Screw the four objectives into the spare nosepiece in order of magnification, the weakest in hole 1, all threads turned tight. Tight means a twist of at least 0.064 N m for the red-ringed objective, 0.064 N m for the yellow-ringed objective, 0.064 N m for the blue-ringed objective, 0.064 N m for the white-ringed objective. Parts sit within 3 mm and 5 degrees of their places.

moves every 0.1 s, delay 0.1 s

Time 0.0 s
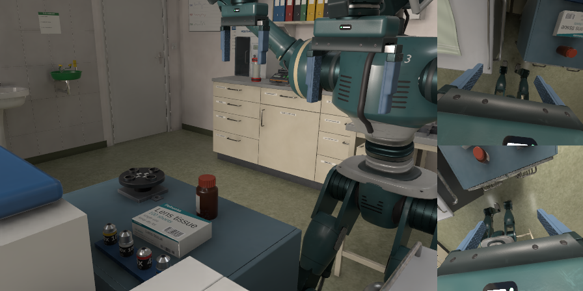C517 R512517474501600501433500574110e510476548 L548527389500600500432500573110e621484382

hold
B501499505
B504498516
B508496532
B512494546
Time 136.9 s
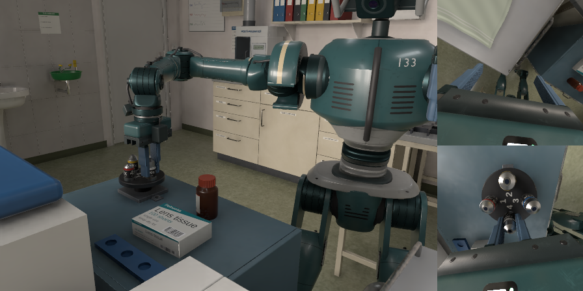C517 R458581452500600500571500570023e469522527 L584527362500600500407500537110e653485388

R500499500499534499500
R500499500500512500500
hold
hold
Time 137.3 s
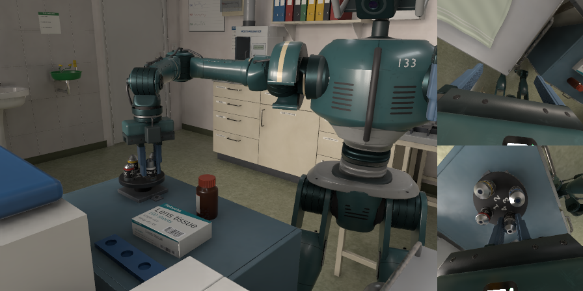C517 R458581452500600500589500546023e469523527 L584527362500600500407500537110e653485388

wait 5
R500498500500497500510
R500498500500491500508
R500498500500472501500
R500498500500452501500
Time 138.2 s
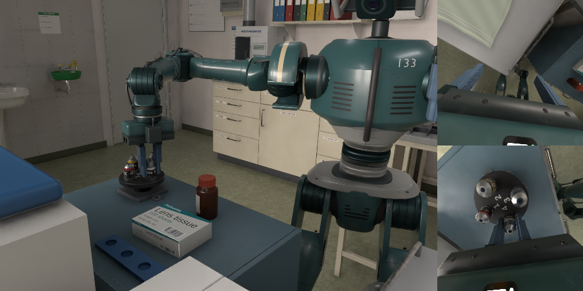C517 R458581452500600500578500563023e469522527 L584527362500600500407500537110e653485388

R500498501500443501500
R500498501500441501500
R501500500500440501500
R501501499501440501500
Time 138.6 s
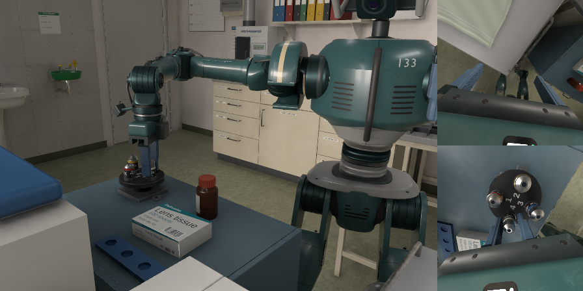C517 R458580452500600499501501600031e469522527 L584527362500600500407500537110e653485388

R500501500501441501500
R500500500500441500500
R500500500500441500500
R500500500501441501500
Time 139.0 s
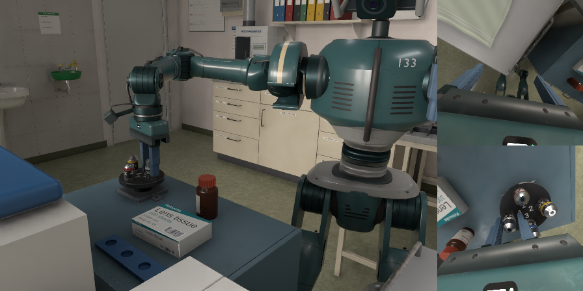C517 R458580452500600499422501563031e469522527 L584527362500600500407500537110e653485388

R500500500501441501500
R500500500500441501500
R500500500500441501500
R500500500500440501500
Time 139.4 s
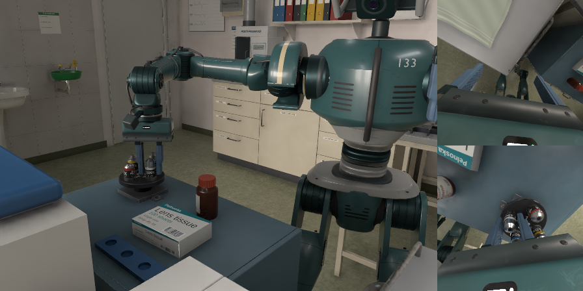C517 R458580452500600499402500479031e469522527 L584527362500600500407500537110e653485388

R500500500501440501500
R500500500501441501500
R500500500500441501500
R500500500500441501500
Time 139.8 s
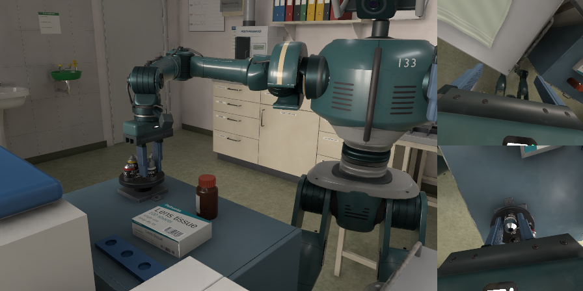C517 R458580452500600499456499410031e469521527 L584527362500600500407500537110e653485388

R500500500501441501500e499503500
R500501500501441501500
R500500500500441500500
R500500501500445500500
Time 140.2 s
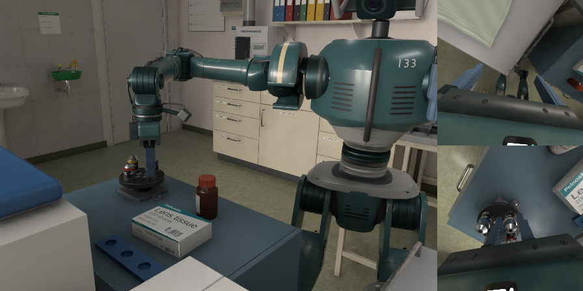C517 R458581452500600500543500410031e469522527 L584527362500600500407500537110e653485388

R500500500500466501500
R500500500500488501500
hold
hold
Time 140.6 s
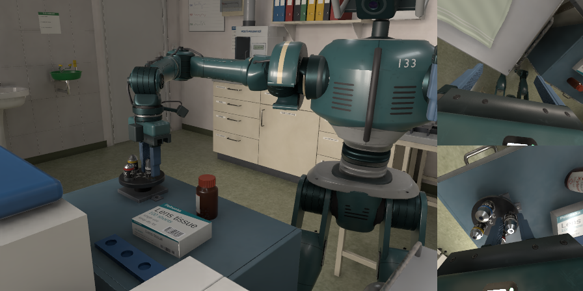C517 R458581452500600499568500427031e469522527 L584527362500600500407500537110e653485388

hold
hold
hold
R500501499
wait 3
R500500500500502500489
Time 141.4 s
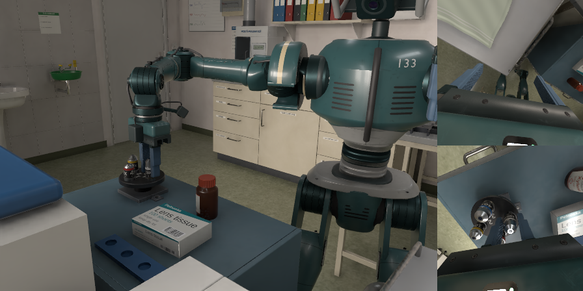C517 R458581452500600499568500427031e469522527 L584527362500600500407500537110e653485388

R500500500500509500500
R500500500500529499500
R500500501500548499495
R500500501500557499500
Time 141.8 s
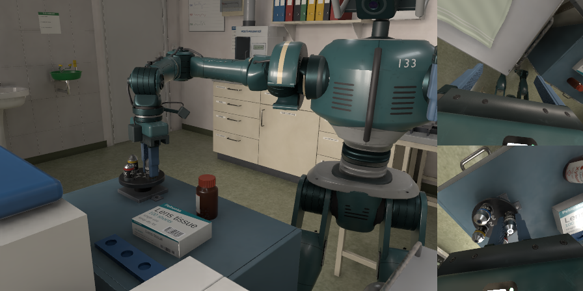C517 R458581452500600500543500410023e469522527 L584527362500600500407500537110e653485388

R500500501499559499500
R500500501499560499500
R500500501499560499500
R500500501499559499500
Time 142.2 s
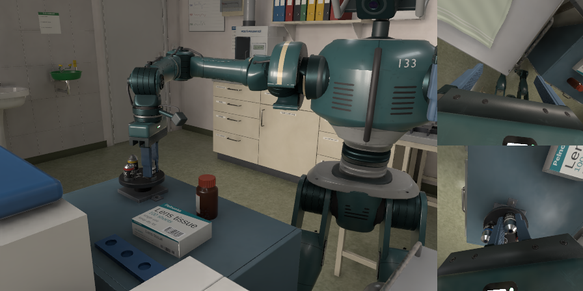C517 R458581452500600500456500410023e469522527 L584527362500600500407500537110e653485388

R500500501499559499500
R500500501499559499500
R500499501500559499500
R500499501500559499500
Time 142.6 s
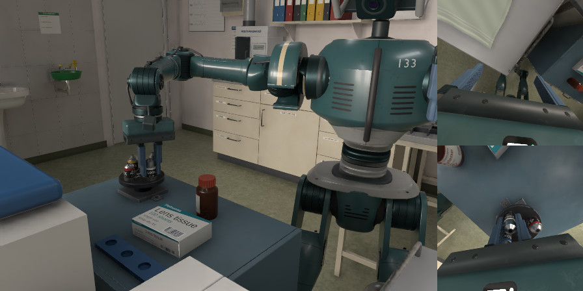C517 R458581452500600499402500478023e469522527 L584527362500600500407500537110e653485388

R500499501500560499500e500503501 Le500500499
R500499501500560499500
R500499501499559499500
R500499501499559499500
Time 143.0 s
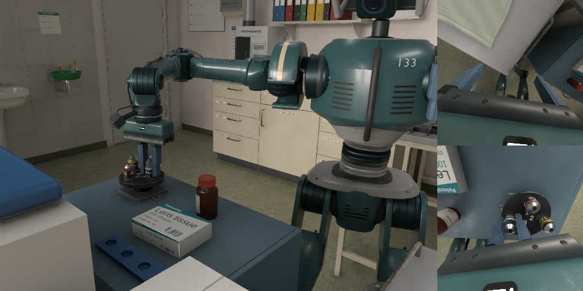C517 R458581452500600500422500563023e469522527 L584527362500600500407500537110e653485388

R500499501499559499500
R500499501499559499500
R500499501499559499500
R500499501499560499500
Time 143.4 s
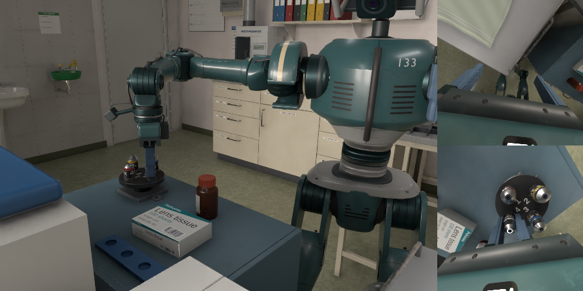C517 R458581452499600500500500600023e469522527 L584527362500600500407500537110e653486388

R500499501499560499500
R500499501499559499500
R500499500499555499500
R500499500499535499500
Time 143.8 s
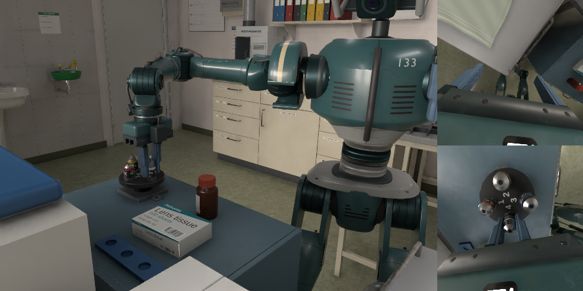C517 R458581452500600500578500563023e469522527 L584527362500600500407500537110e653486388

hold
hold
hold
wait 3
R500498501
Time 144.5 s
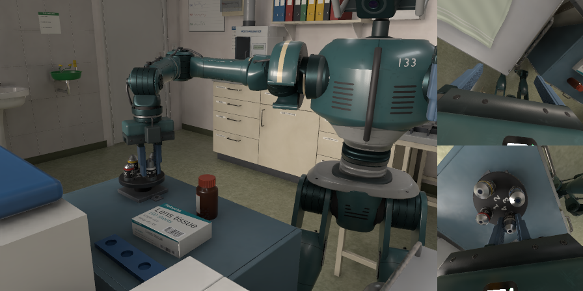C517 R458581452500600500589500546023e469522527 L584527362500600500407500537110e653485388

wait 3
R500498500500498501510
R500498500500491501508
R500498500500473500500
R501500500500455500500
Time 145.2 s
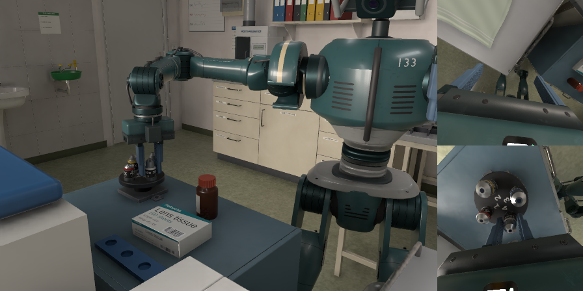C517 R458580452500600500583501556031e469522527 L584527362500600500407500537110e653485388

R500501500500446501500
R500501500500445501500
R500500500501445501500
R500500500501445501500
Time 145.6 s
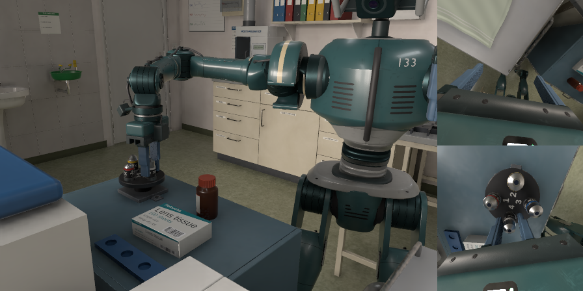C517 R458580452500600499518501598031e469522527 L584527362500600500407500537110e653486388

R500500500501445500500
R500500500500444500500
R500500500500444501500
R500500500500445501500
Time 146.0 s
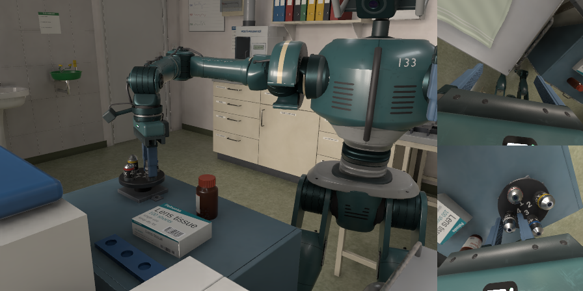C517 R458580452500600499439501579031e469521527 L584527362500600500407500537110e653486388

R500500500501445501500e499503500
R500500500501445501500
R500500500501445501500
R500500500500445501500
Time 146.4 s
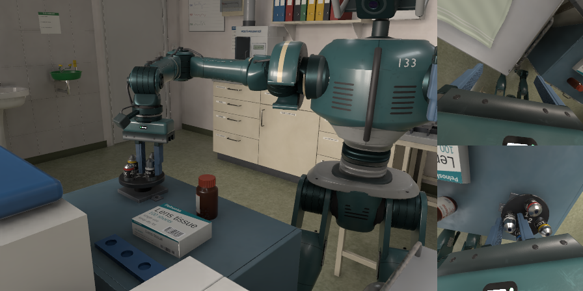C517 R458580452500600500400500507031e469522527 L584527362500600500407500537110e653486388

R500500500500445500500
R500500500501445500500
R500500500501445501500
R500500500500444501500
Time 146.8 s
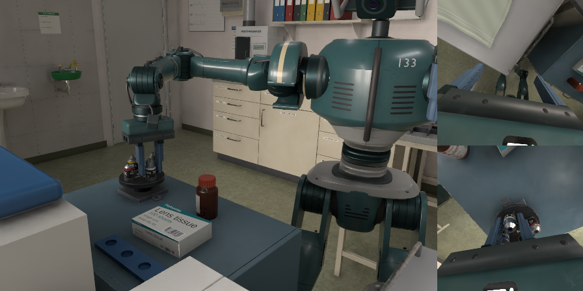C517 R458580452500600500428500431031e469522527 L584527362500600500407500537110e653486388

R500500500500444501500
R500500500500445501500
R500500500500445501500
R500500500501445501500
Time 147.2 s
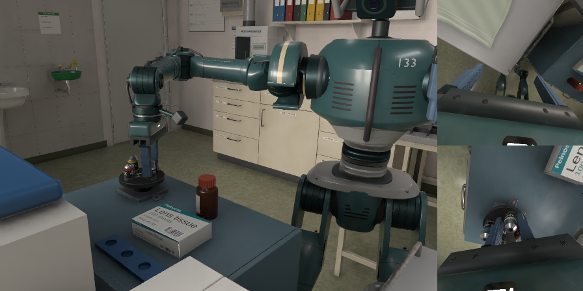C517 R458580452500600499503499400031e469522527 L584527362500600500407500537110e653486388

R500500500501445501500
R500500500500445500500
R500500500500445500500
R500500500500449501500
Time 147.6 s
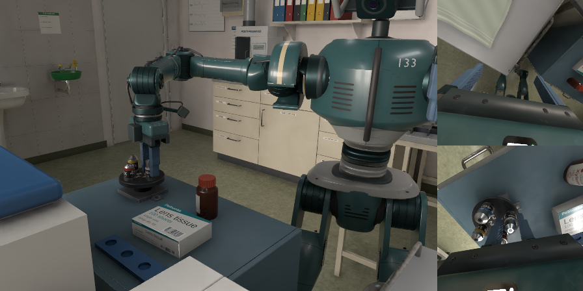C517 R458580452500600500576500435031e469522527 L584527362500600500407500537110e653486388

R500500500500468501500
R500500500500488500500
hold
hold
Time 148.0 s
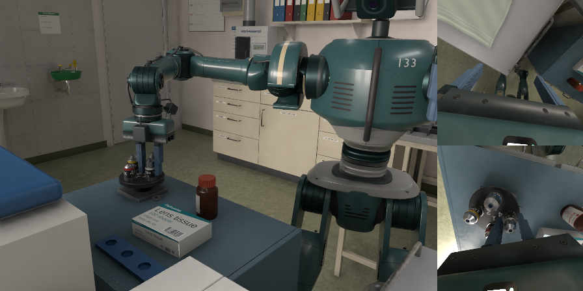C517 R458580452500600499595500470031e469522527 L584527362500600500407500537110e653486388

hold
hold
hold
R500501500
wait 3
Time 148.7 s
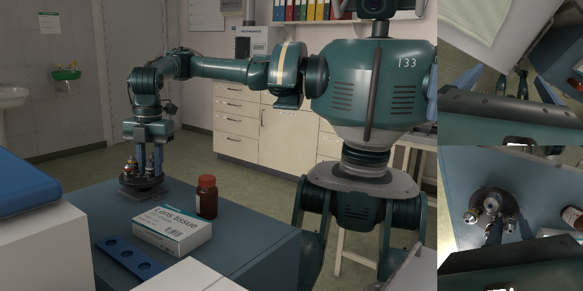C517 R458581452500600499595500470031e469522527 L584527362500600500407500537110e653486388

R500500500500503500489
R500500500500509500500
R500500500500528500500
R500500500500547500495
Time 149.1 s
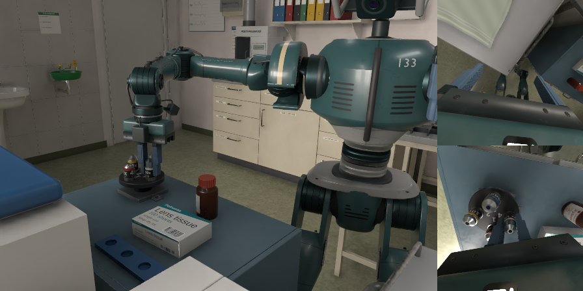C517 R458581452500600500587500451023e469522527 L584527362500600500407500537110e653486388

R500500500500555499500
R500500500499556499500
R499500500499556499500
R499500500499557499500
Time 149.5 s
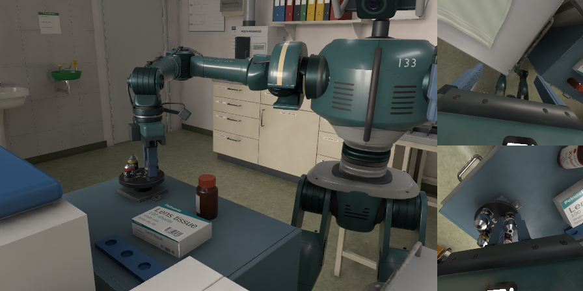C517 R458581452500600500522500402023e469522527 L584527362500600500407500537110e653486388

R499500500499557499500
R499500501499557499500
R499500501499557499500
R499500501500557500500
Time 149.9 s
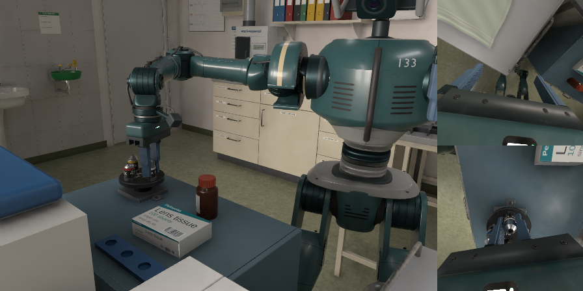C517 R458581452500600499440500420023e469521527 L584527362500600500407500537110e653486388

R499500501500557500500
R500500501500556499500
R500499501500556499500
R500499501499557499500
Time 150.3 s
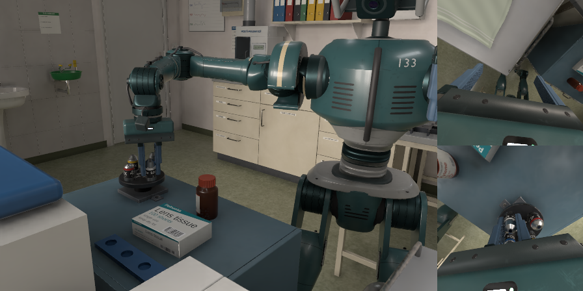C517 R458581452500600500400500493023e469521526 L584527362500600500407500537110e653486388

R500499502499557499500
R500499502500557499500
R500499501500557499500
R501499501500557499500
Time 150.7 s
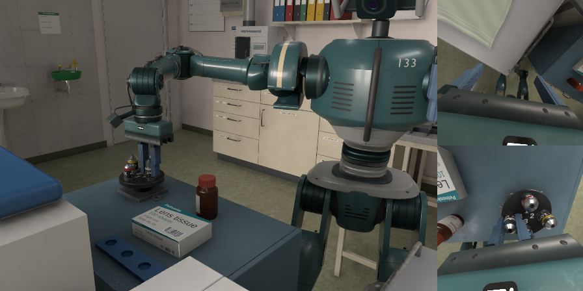C517 R458581452499600499430500571023e469521527 L584527362500600500407500537110e653486388

R501499501500556499500
R501499501499556499500
R501499501499557499500
R501499501499556498500
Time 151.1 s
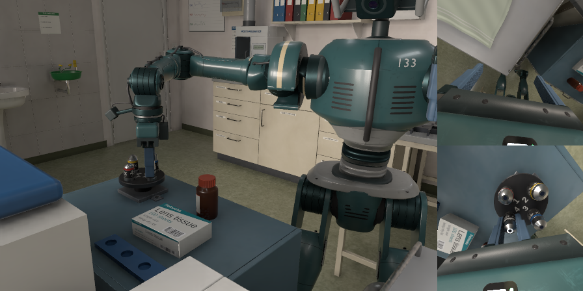C517 R458581452499600500508500600023e469521527 L584527362500600500407500537110e653486388

R501499501499553499500
R501499500499548499500e500501502
R501499500499541499500
R501499500499534500500
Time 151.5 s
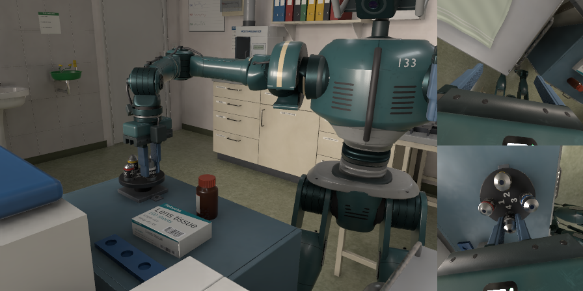C517 R458581452500600500572500569023e469522527 L584527362500600500407500537110e653486388

R501499500499527500500
R500499500499521500500
R500499500499515500500
R500499501499510500500
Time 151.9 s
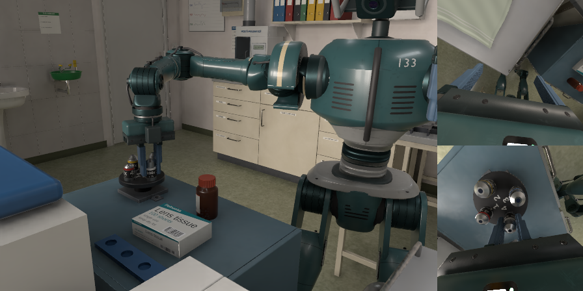C517 R458581452500600500590500543024e469521527 L584527362500600500407500537110e653486388

R500499501500505500500
hold
hold
R500499500500500500514
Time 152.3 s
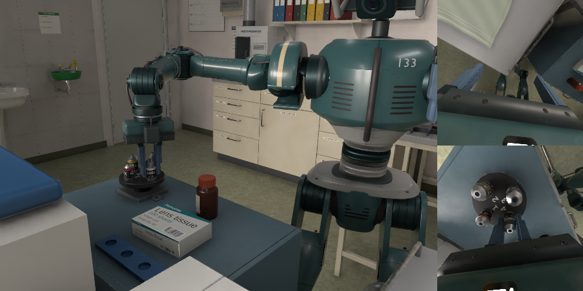C517 R458581452500600500592500539023e469521527 L584527362500600500407500537110e653486388

hold
hold
hold
R500499500
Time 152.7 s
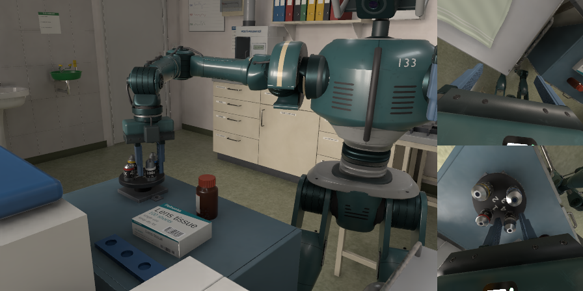C517 R458581452500600500592500539037e469521527 L584527362500600500407500537110e653486388

R500494500
R500485500
R501474501
R501465502
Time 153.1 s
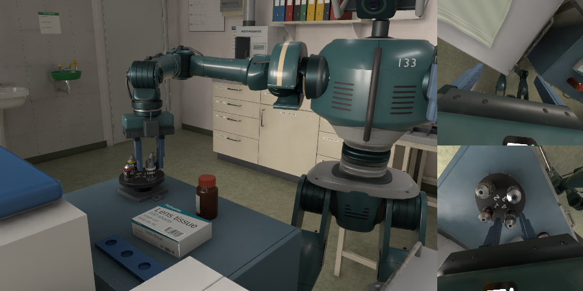C517 R458574452500600500592500539037e469521527 L584527362500600500407500537110e653486388

R503457506
R506455512
R509465522e509487517
R512478529e517479529
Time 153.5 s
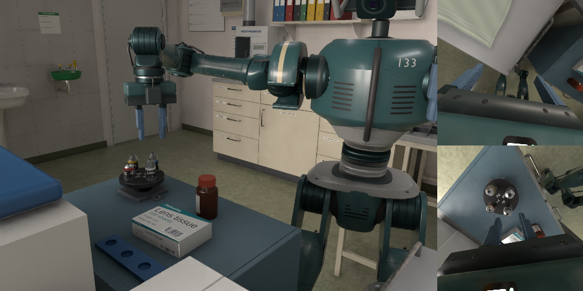C517 R460556458500600500592500539037e471518531 L584527362500600500407500537110e653485388

R511489526e518481528
R508496518e514488520
R504500509
hold
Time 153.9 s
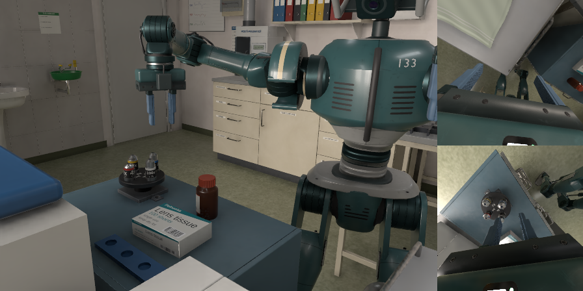C517 R464553466500600500592500539037e477511539 L584527362500600500407500537110e653486388

hold
hold
hold
hold
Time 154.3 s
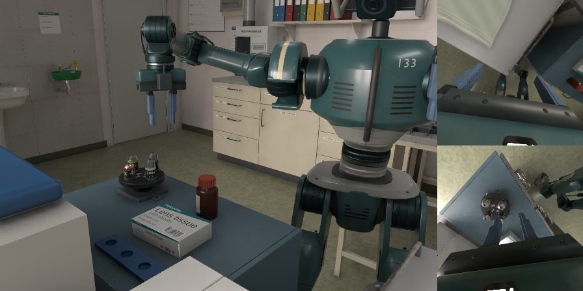C517 R464553466500600500592500539037e477512539 L584527362500600500407500537110e653486388

hold
hold
hold
